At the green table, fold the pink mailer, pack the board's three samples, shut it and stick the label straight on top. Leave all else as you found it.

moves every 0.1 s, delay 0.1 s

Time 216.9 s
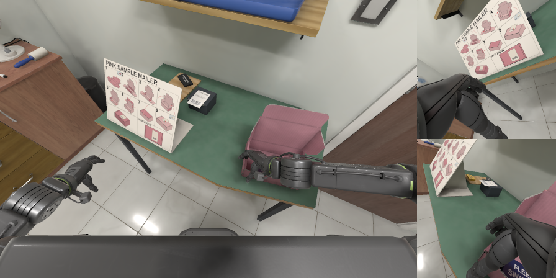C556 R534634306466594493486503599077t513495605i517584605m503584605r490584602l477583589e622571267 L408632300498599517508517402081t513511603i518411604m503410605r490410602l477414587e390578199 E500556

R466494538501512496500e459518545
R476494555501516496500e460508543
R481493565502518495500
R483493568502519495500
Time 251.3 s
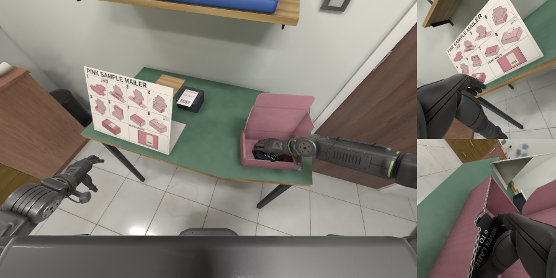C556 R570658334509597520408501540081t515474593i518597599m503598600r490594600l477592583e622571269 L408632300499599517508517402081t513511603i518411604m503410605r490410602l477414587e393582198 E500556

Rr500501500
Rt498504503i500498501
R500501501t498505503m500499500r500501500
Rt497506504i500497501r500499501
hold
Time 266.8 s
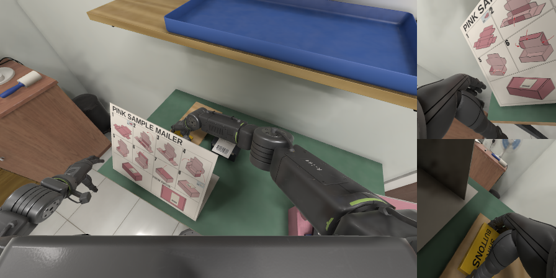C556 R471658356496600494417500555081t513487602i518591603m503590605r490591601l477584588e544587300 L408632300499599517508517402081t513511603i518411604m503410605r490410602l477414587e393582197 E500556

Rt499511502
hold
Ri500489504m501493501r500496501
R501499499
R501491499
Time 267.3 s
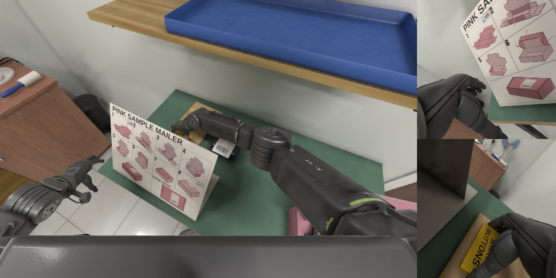C556 R471658357496600494417500555081t513489602i518592603m503591605r490591602l477582589e543587300 L408632300499599517508517402081t513511603i518411604m503410605r490410602l477414587e393582197 E500556

R502482499
R504471503501502500500
R508463508501504501500e520481513
R516461520502508502500
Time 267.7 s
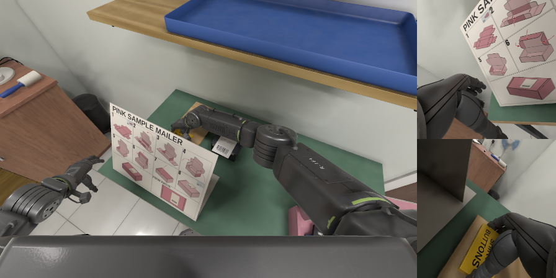C556 R472654357496600494417500556081t513487602i518590604m503590605r490590602l477582589e546586301 L408632300499599517508517402081t513511603i518411604m503410605r490410602l477414587e393582197 E500556

R523464531502511502500
R530468540502514502500t498511502i500492502m500495500r500497501
R534471546503516503500
R535472548503518503500
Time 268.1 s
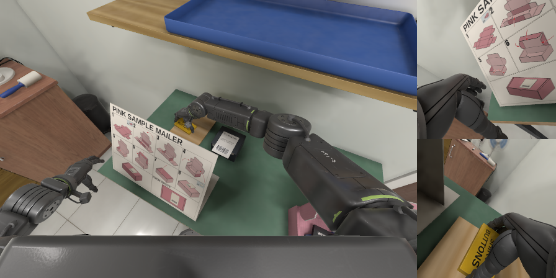C556 R477643365494600497423497564081t513487602i518590604m503590605r490590602l477582589e552580305 L408632300499599517508517402081t513511603i518411604m503410605r490410602l477414587e393582197 E500556

R536473549504518503500
R536473549504518503500
R535474547504517503500
R526481534503513502500
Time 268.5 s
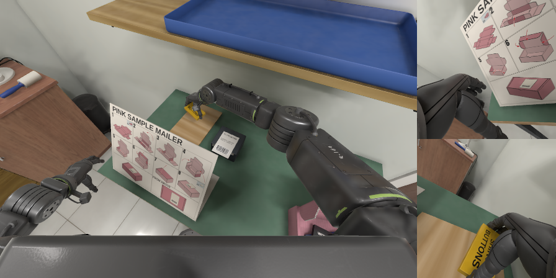C556 R488635381490600501437493577081t512487602i518590604m503589605r490590602l477582589e554576306 L408632300499599517508517402081t513511603i518411604m503410605r490410602l477414587e393582197 E500556

hold
hold
hold
R501499499t499511502i500494502m500496501
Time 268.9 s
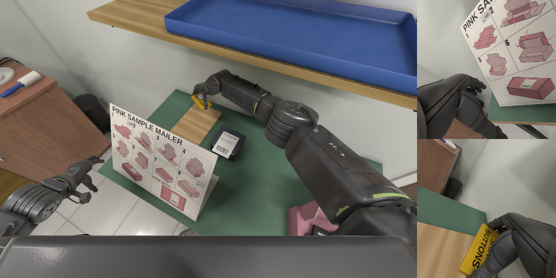C556 R494630390489599505446490584081t512487602i518590604m503589605r490590602l477583589e552573307 L408632300499599517508517402081t513511603i518411604m503410605r490410602l477414587e393582197 E500556

hold
hold
hold
B494498498
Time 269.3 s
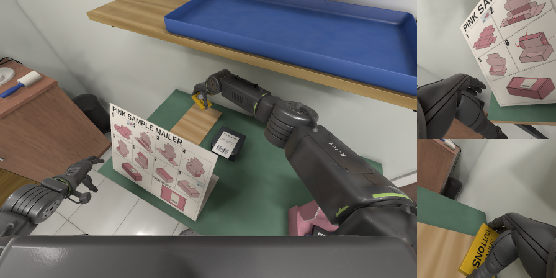C556 R494630390489599505446490584081t512487602i518590604m503590605r490590602l477583589e552573307 L408632300499599517508517402081t513511603i518411604m503410605r490410602l477414587e393582197 E500556

B484495496
B472492493
B461489490
B452486487
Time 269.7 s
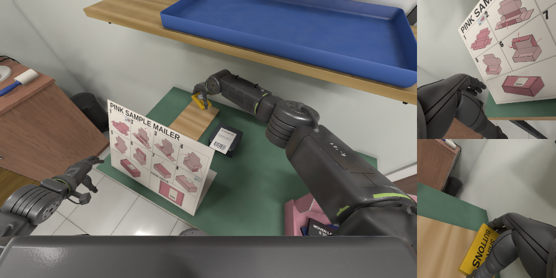C556 R494631389489599505446490584081t512488602i518590604m503590605r490590602l477583589e552573308 L409632299499599517508517402081t513511603i518411604m503410605r490410602l477414587e393582196 E500556

B444484486
B438483484
B434482483
Rt500511502i499494502 B433482482
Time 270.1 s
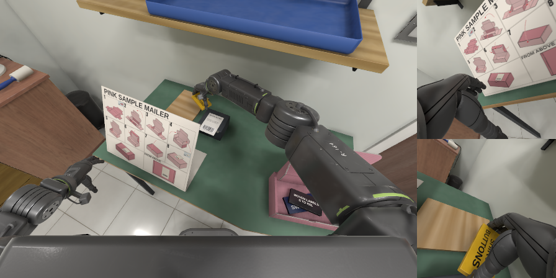C556 R494630389489599505446490583081t512488602i518590604m503590605r490590602l477583589e551573310 L408632299499599517508517402081t513511603i518411604m503410605r490410602l477414587e392582199 E500556

B434482483
B437482484
B442483485
B449486487
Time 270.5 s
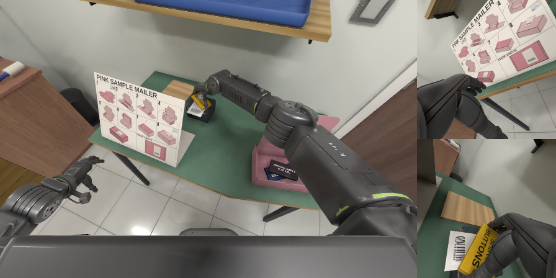C556 R494630390489599505446490584081t513488602i518591604m503590605r490590602l477583589e550573311 L408632300499599517508517402081t513511603i518411604m503410605r490410602l477414587e392582200 E500556

B458488489
B469491492
Rt498511502i500494502r501496501 B480494494
hold
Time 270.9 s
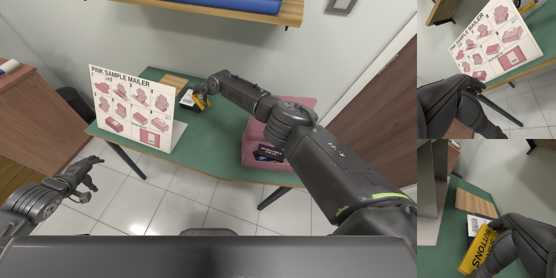C556 R494630390489599505446490583081t513488602i518591604m503590605r490590602l477583589e551573310 L408632301498599517508517402081t513511603i518411604m503410605r490410602l477414587e392582200 E500556

hold
hold
hold
hold
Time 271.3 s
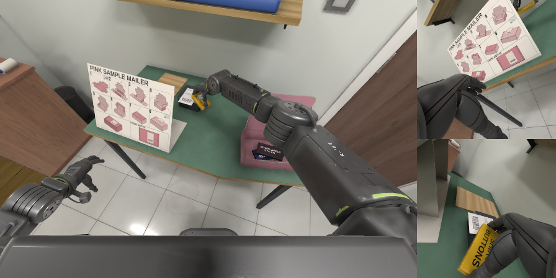C556 R494631390489599505446490584081t513488602i518591603m503590605r490590602l477583589e552573306 L408632300499599517508517402081t513511603i518411604m503410605r490410602l477414587e393582197 E500556

hold
hold
hold
hold
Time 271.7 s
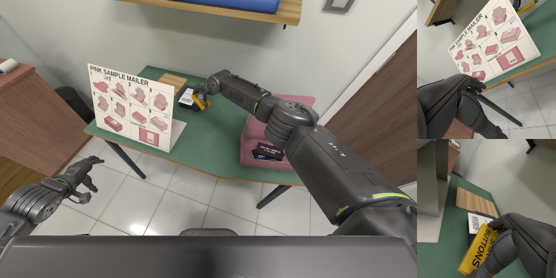C556 R494630390489599505446490584081t513488602i518591603m503590605r490590602l477583589e552573307 L408632300499599517508517402081t513511603i518411604m503410605r490410602l477414587e393582197 E500556

R509499479497496496500
R518498459495492493500
R527498441492488489500t497512502
R530499433491487488500
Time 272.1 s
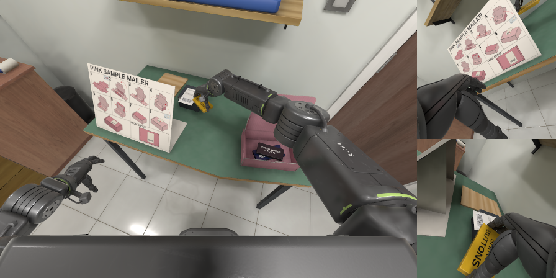C556 R497630383493600502442495581081t513488602i518591604m503590605r490590602l477583589e558573307 L408632300499599517508517402081t513511603i518411604m503410605r490410602l477414587e394582197 E500556

R531499431490487488500e556492492
R531499432490487489500
R535496434492490493500
R540494437494492497500
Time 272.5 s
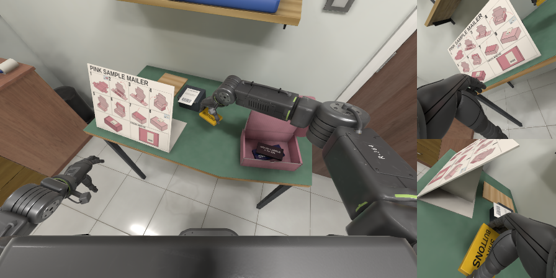C556 R506630363506600493431509572081t512488602i518591604m503590605r490590602l477583589e577572305 L408632300499599517508517402081t513511603i518411604m503410605r490410602l477414587e393582197 E500556

R546491440496495501500
R550490442497497504500
R552489444498499506500t499512502r500495501
R552489444498500507500e563489452
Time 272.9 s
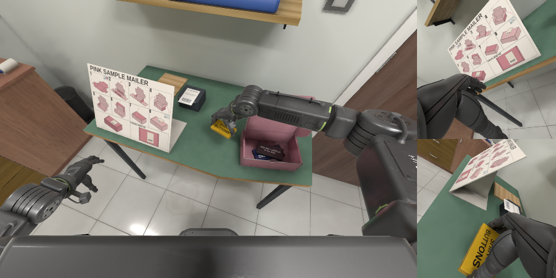C556 R519627344506599490428511568081t512488602i518591604m503590605r490590602l477583589e596570297 L408632300499599517508517402081t513511603i518411604m503410605r490410602l477414587e393582197 E500556

R552489445499500507500
R552490446499500507500
R553494457500500506500
R554499471500500505500
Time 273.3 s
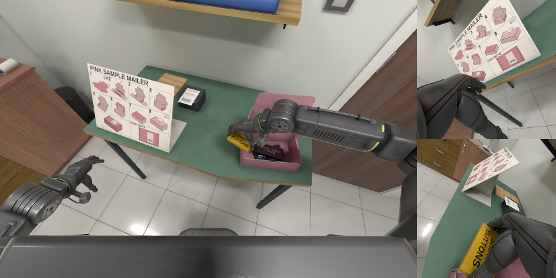C556 R535624328498599490427506568081t512488602i518591604m503590605r490590602l477583589e615567281 L408632300499599517508517402081t513511603i518411604m503410605r490410602l477414587e393582197 E500556

R556508493501501503500
R558516512502501501500
R560521526503501500500
R560524531503501499500
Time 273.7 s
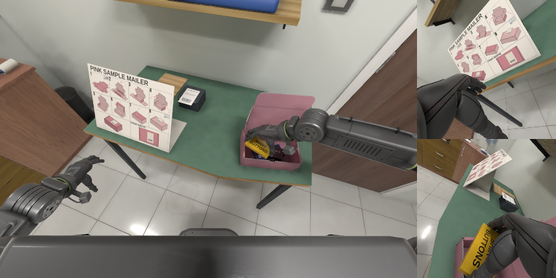C556 R552627326495599491427502568081t512488602i518591604m503590605r490590602l477583589e625563267 L408632300499599517508517402081t513511603i518411604m503410605r490410602l477414587e392582198 E500556

R553526528503501499500t500512502
R543529523503501499500
R527534514
R514537507e494511507
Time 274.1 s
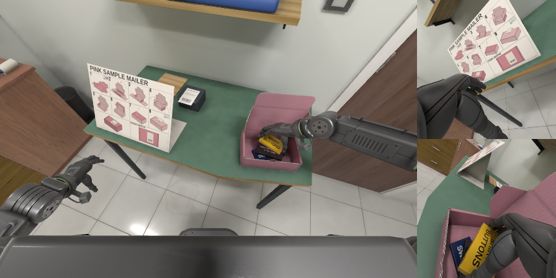C556 R568636335495600494428500569081t513488602i518591603m503590605r490590602l477583589e625564264 L408632300498599517508517402081t513511603i518411604m503410605r490410602l477414587e392582198 E500556

R505538502
R501535500
R500530499
R500524499t498512502r500495502
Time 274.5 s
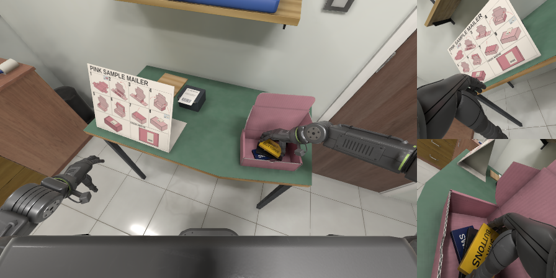C556 R570647336495600494428500569081t513488602i518591603m503590605r490590602l477583589e623568267 L408632300498599517508517402081t513511603i518411604m503410605r490410602l477414587e393582198 E500556

R500516498
hold
hold
hold
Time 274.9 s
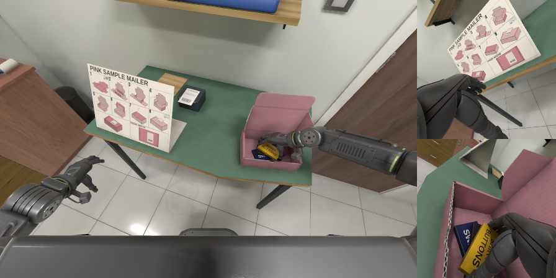C556 R570653336495600495428500569081t513488602i518591603m503590605r490590602l477583589e622571268 L408632300498599517508517402081t513511603i518411604m503410605r490410602l477414587e393582197 E500556

R500500499t498509502i501495502m500497500r500497501 L519498509499502495500t500498500i500501500m500503500r500503500l499503502
R500499499t499503501i500499501m500499500r500499500l500501500 L539496518499504490500t500493501i500506501m500508500r500509500l500508504
R500497500t500499500i500501500m500501500r500501500 L555494527498506486500t500490501i500509501m500512500r500512500l500511504
R500492500t500499499i500501499m500501499r500501499 L561494530498506485500t500487501i500509501m500513500r500512500l500511503
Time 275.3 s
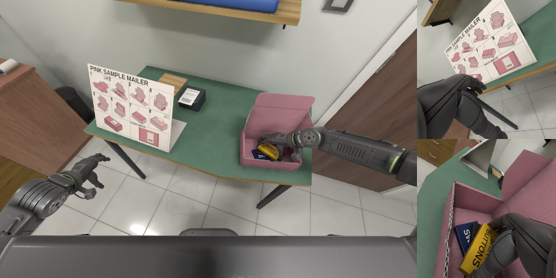C556 R570653336495600495428500569081t513487602i518592603m503591605r489591602l477583589e622571268 L415632303504599516507516401079t513507604i517414605m503415605r490416602l477419590e392583201 E500556

R500480500t500499499i500502499m500502499r500502499l500502499 L563494530498506485500t500486500i500511500m500512500r500512500l500510501
R502467498500501501500t498498498i500503498m500502498r500502498l500502499 L564494530498506484500t500487500i500513500m500512500r500512500l500512500
R509459491499503503500t500496498i500507496m500507496r500507496l500505497 L564493530498507484500t500488500i500513500m500512500r500512500l500512500
R519459482498505507500t499494497i500505496l500508495 L564493531498507484500t500488500i500513500m500512500r500512500l500505500
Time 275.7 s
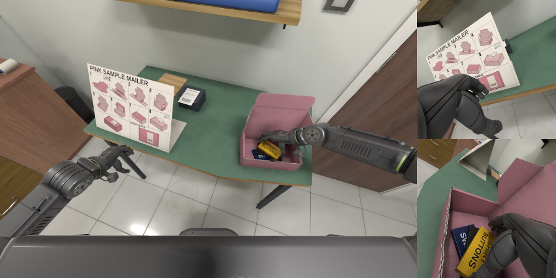C556 R570646336495600495428500570081t512485600i518594602m503593603r489593601l477585587e623569267 L435630313521597513503512401049t513491604i517429605m503430605r490431602l477434592e390591215 E500556

R532468470496508512500t499497499i500503498r500505497l500508495 L564493531498507483500t500496500i500506500m500505500r500504500l500499500
R541479463495511515500t500499500l500506496 L562493530499507484500t500492499i500504500r500504500l500499500
R535489469496509513500t501500500l500504497 L547495521499505488500t500501500m500502500r500502500l500503500
Rl500504497 L528496512t500497500i500504500m500504500r500504500
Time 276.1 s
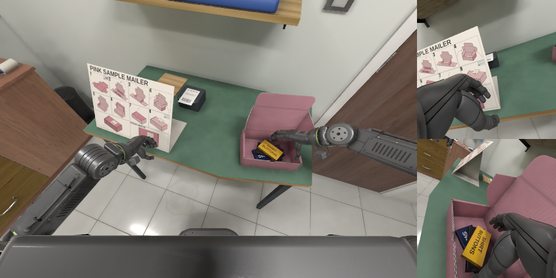C556 R579637327483598492435495576081t512481599i518599599m503599600r489599597l477593582e629562255 L455628322538592508498510401031t513482604i517438605m503438605r490439602l477437592e395602231 E500556

Lt500498500i500504500
R502499497 Lt500490498i500505499m500502499
Lt502477493i500511497m500505498
Lt500500501i500500501m500501500
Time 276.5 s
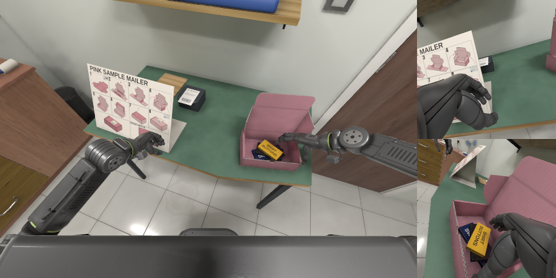C556 R583636324478597491438493578081t513481598i518599599m503599600r489599597l477596580e631560250 L459627324542591507496509401021t513476603i517443605m503442605r490442602l477440592e399605236 E500556

R502499497500501501500t500502501i500496502m500496502r500497502l500497502 L503499501500500499500t500495499i500504500m500503500
R515498487498505506500t500508505i500490506m500491505r500491505l500492506 L519498509500502495500t499512504i500495502m500498502
R530497477496509512500t500511506i500487506m500487505r500488505l500490507 L537497518499504490500m500499501
R541496474494513517500i500488504m500488503r500487503l500490506 L553496526498505487500
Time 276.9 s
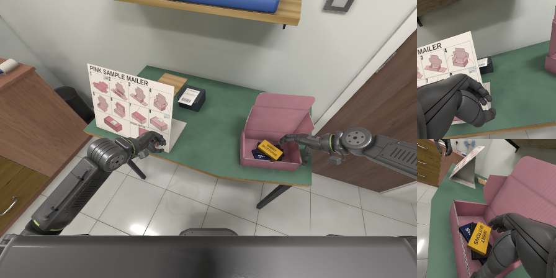C556 R585636322475596491440492579081t513484601i518593602m503593603r489594600l477592583e631559249 L462627326544590507496509401017t513473604i517445605m503444605r490442602l477440592e400606237 E500556

R543496477494514519500t500510503i500489502m500488501r500489501l500491505 L559495528498506485500m500499500
R535496486495512516500t500511501i500491500m500488500r500488500l500494503 L551495524499505488500t500501500
R525496493497509512500i500488500m500488500r500488500 L538496518499504490500
R517496498498507509500t500506500i500488500m500488500r500488500l500497501 L526497513500503493500
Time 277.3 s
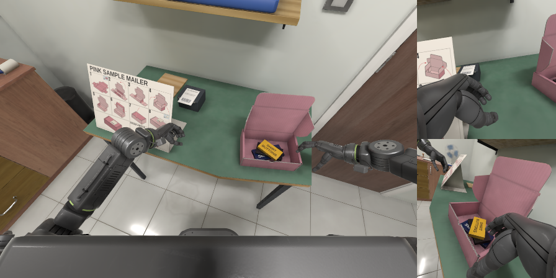C556 R596635316456589490453487587068t513498605i518578605m503578605r489578602l477581589e632555242 L479626334556583502491508401023t513479605i517443606m503442605r490442602l477440592e410613249 E500556

R513496500498506507500t500508500i500487500m500488500r500488500l500493502 L520498510500502494500
R511497501498505506500t500512500i500488500m500488500r500488500l500488502 L519498509500502495500
R511498501498505506500i500489500m500489500r500489500l500484502e500505500 L519498508499502495500
R517496505497506509500t500510500i500495500m500495500r500495500l500486501e498512499 L526497513499503493500
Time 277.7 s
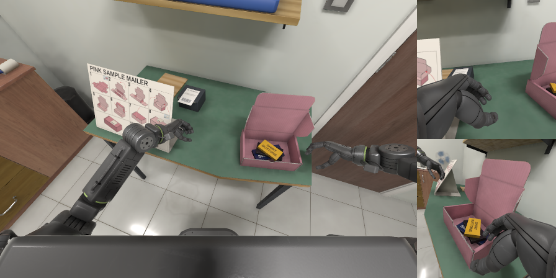C556 R601634316449585491460485590042t513508605i518563605m503563605r489563602l477572591e632555242 L487625337561579500489508401024t513479605i517443606m503442605r490442602l477440592e416615254 E500556

R526493512496509513500t500510500i500496500m500496500r500496500l500495500e497524499 L539497519499504490500
R531488524495513517500t500502500m500499500l500496500e494535502 L551496525499505487500
R529486534494515519500t500506499i500495499m500496499e490544508 L559495529498505485500
R522483543494516520500t500503500i500499500m500499500e486549515 L563495531498506484500
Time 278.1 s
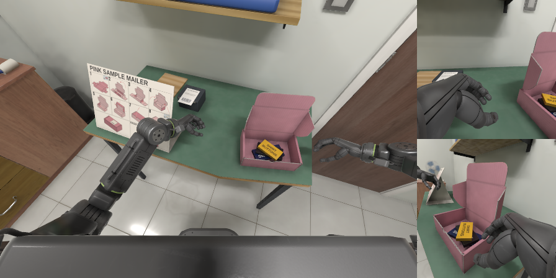C556 R608631321437577493471485594029t513517605i517558605m503558605r489558602l477562592e631561242 L499624343569572496485508401024t513479605i517443606m503442605r490442602l477440592e424616260 E500556

R514482551494516520500t500505499i500499500e481551525 L564495531498506484500e543492539
R507480557494516520500t500508499i500497500m500499500e476549534 L564495531498506484500e535484545
R502480561494516520500t500501500i500501500m501500500e472542544 L563495531498506484500e534478546
R499482553495513517500m500501500 L552496526499504487500e531480538
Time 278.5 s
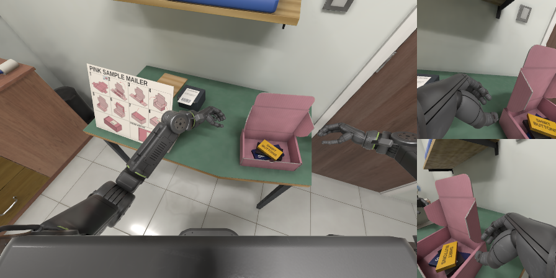C556 R613625337421561500490487599020t513523604i517555605m503557605r490558602l477560592e626576248 L520623353580559488480508402024t513479605i517442606m503442605r490442602l477440592e437614272 E500556

R497487536497509511500m500501500 L533497517499502491500
hold
hold
L500498499
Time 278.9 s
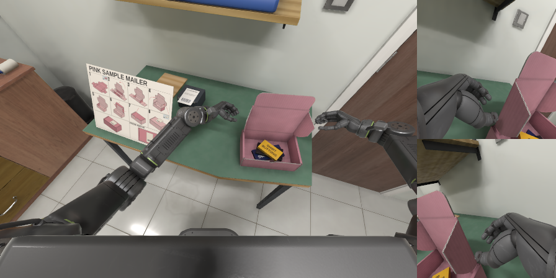C556 R612622348414551506501491600023t513521604i518557605m503558605r489558602l477560592e620583257 L531622358585551485478509403024t513479605i517442606m503442605r490442602l477440592e444609281 E500556

hold
R499499500500500500500
hold
hold
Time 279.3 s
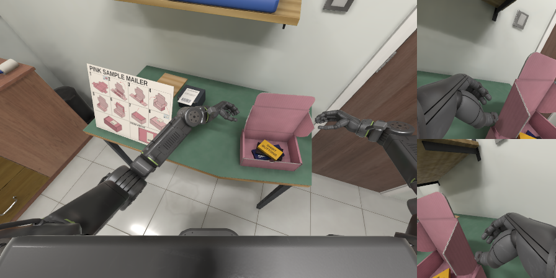C556 R612622348414551506502491600024t513521604i518557605m503557605r490558602l477560592e620583258 L531622358585550485478509403024t513479605i517442606m503442605r490442602l477440592e445609281 E500556

hold
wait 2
R497499498 L498499499
hold
hold
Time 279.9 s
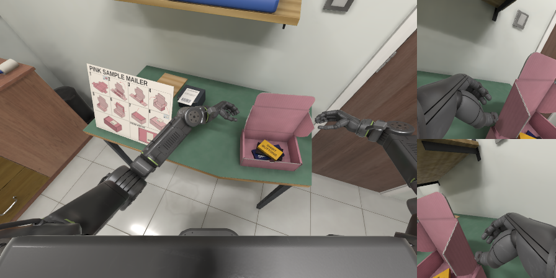C556 R612622348414551506502491600024t513521604i518557605m503557605r490558602l477560592e620583258 L531622358585551485478509403024t513479605i517442606m503442605r490442602l477440592e445609281 E500556

L498499498
hold
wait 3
Re495507502
Re491514502
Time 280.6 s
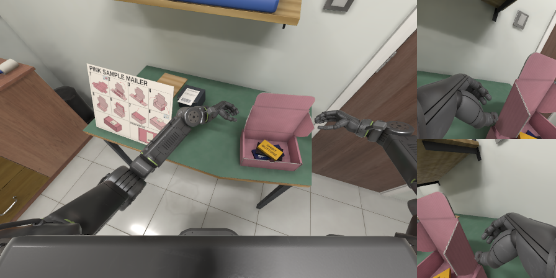C556 R612622348414551506502491600024t513521604i518557605m503557605r489558602l477560592e620583258 L531621358585550485478509403024t513479605i517442606m503442605r490442602l477440592e444610281 E500556

Re486521503
Re483524504
R499499499e481525506
Re480524509
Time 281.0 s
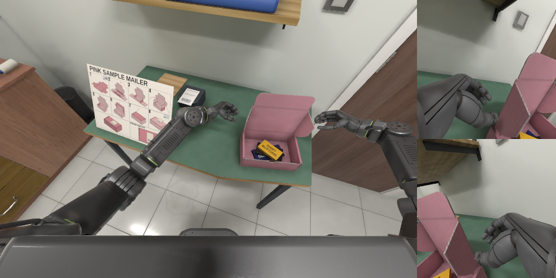C556 R612622348414551506501491600024t513521604i518557605m503557605r490558602l477560592e617588258 L531622358585551485478509403024t513479605i517442606m503442605r490442602l477440592e444610281 E500556

Re478523511
Re478519512
hold
hold
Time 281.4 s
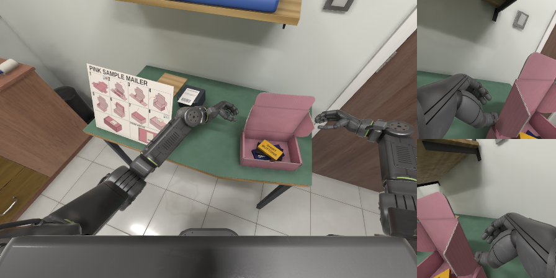C556 R612621348414550506502491600024t513521604i518557605m503557605r489558602l477560592e611595260 L531621358585551485478509403024t513479605i517442606m503442605r490442602l477440592e444609281 E500556

hold
hold
hold
R484499499e499505491 L514499497501501500500
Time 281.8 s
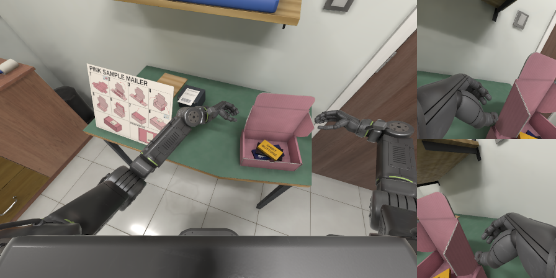C556 R612622348414551506502491600024t513521604i518557605m503557605r489558602l477560592e609597261 L531622358585551485478509403024t513479605i517442606m503442605r490442602l477440592e444610281 E500556

R469498500501501500500e500509482 L528499495
R459499500e501510477 L538498493
R460499500 L537498492
R464499499 L532498492501500500500
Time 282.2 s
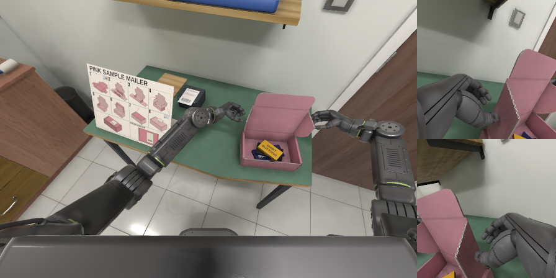C556 R604622349414551507502490599024t513521604i518557605m503557605r490558602l477560592e609599257 L539622357585551485477509403024t513479605i517442606m503442605r490442602l477440592e449609282 E500556

R469499499501500500500 L527499492
R471499499 L524499492
R473499498 L522499492501500500500e514497502
R480499498i501501501 L516499494e509497503
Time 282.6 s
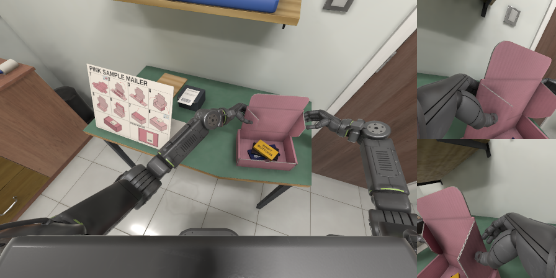C556 R595621349414551508503490599024t513521604i517557605m503557605r490558602l477560592e608602253 L547621355585551485477510403025t511480605i517442606m503442605r490442602l477440592e455609282 E500556

L509499496
hold
Lt502498499
Ri501502500
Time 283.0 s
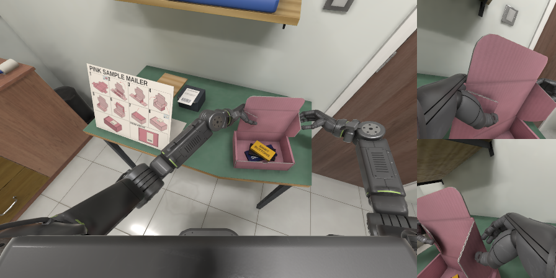C556 R592621349414551508503489599023t512521604i517556605m503557605r490558602l477560592e607603251 L550621354585551485477510403025t512480605i517442606m503442605r490442602l477440592e457608283 E500556

Ri501503500
Rt500503500i500498500m500497500r500497500l500497500 L501500498501500500500t501499500i500504500m500503500r500503500l500503500
R496499500501500500500t500505500i500497500m500495500r500495500l500495500 L501500499t500500501i500506500m500505500r500505500l500505500
R496499501502500500500r500495500l500495500 L502500500502500500500t499500500i500506500m500505500r500505500l500505500
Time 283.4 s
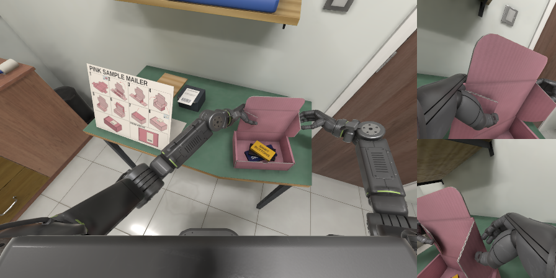C556 R591621348414551508503489599022t512522604i517556605m503556605r489556602l477559592e607603251 L551621354585550485477511403024t513481604i517444606m503444605r490444602l477442592e457608283 E500556

Rt500505500i500496500m500495500r500495500l500494500 Lt500499500i500507500m500506500r500505500l500505500
R497499501502499500500t501505500m500495500r500495500l500494500 L502499501i500507500m500506500r500505500l500505500
R497499501t501505500i501497501m500495500r500495500l500494500 L501499501502500501500i500507500m500506500r500505500l500505500
R497499501502499500500t501505500i501497500m500495500r500495500l500494500 L501499501i500507500m500506500r500505500l500505500e499495506
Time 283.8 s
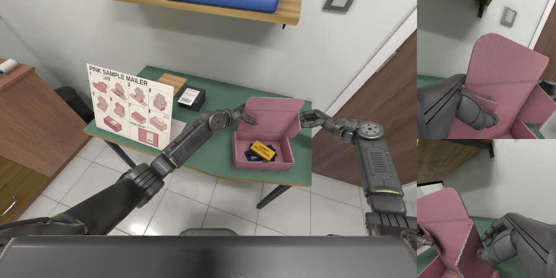C556 R591621349414551509503488599011t512527605i517552605m503550605r489550602l477552592e607603251 L551621355585550486477512403018t513482605i517452606m503451606r490450602l477448592e457608283 E500556

R497499501t500505500i501496500m500495500r500495500l500494500 Li500505499m500506499r500505500l500505500e497494507
Rt500505500i500495500m500495500r500495500l500495500 L500499500501500500500t500491498i500505498m500502499r500507500l500507500
R497499500t500505500m500495500r500496500 Lt502478494i499510496m501503498r500507500l500507500
Rt501505500i500496501 Lt503467487i499514492m501505496
